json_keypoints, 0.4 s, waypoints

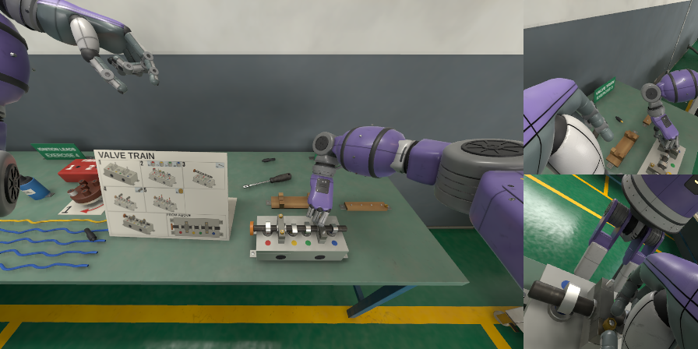R 428 -174 110, -5 3 -100, -96 27 5, 9, tips 17 30 106, 18 64 108, 6 44 74, -10 40 66. L 461 224 489, -40 -49 -77, -77 64 0, 25, tips 15 -19 125, 15 -75 125, 6 -43 74, -10 -40 66. Base. Head 0 42. Camera 117 0 576, 74 0 -67, 0 -100 0
{"right": {"points": [433.8, -177.3, 229.4, 441.9, -178.0, 108.8, 414.2, -170.1, 110.4], "thumb": [17.5, 30.1, 106.3], "index": [17.9, 64.3, 107.9], "middle": [6.0, 43.6, 74.0], "ring": [-9.8, 40.2, 65.8]}, "left": {"points": [509.9, 281.9, 581.8, 444.1, 238.1, 488.8, 478.7, 209.2, 488.8], "thumb": [14.9, -19.0, 124.9], "index": [14.7, -74.7, 125.5], "middle": [6.4, -43.3, 74.4], "ring": [-9.9, -40.2, 65.8]}, "base": [0.0, 0.0, 0.000], "head": [-0.001, 0.739]}

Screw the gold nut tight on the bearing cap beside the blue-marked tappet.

{"right": {"points": [433.8, -175.6, 228.1, 442.0, -175.9, 107.5, 412.8, -175.5, 109.1], "thumb": [17.8, 29.3, 106.3], "index": [18.0, 64.6, 108.0], "middle": [5.8, 43.8, 73.5], "ring": [-9.8, 40.4, 65.4]}, "left": {"points": [510.0, 282.0, 581.1, 444.2, 238.0, 488.2, 478.7, 209.3, 488.2], "thumb": [15.0, -19.0, 124.9], "index": [14.6, -74.5, 125.4], "middle": [6.3, -43.4, 74.6]}, "base": [0.0, 0.1, 0.000], "head": [-0.002, 0.738]}
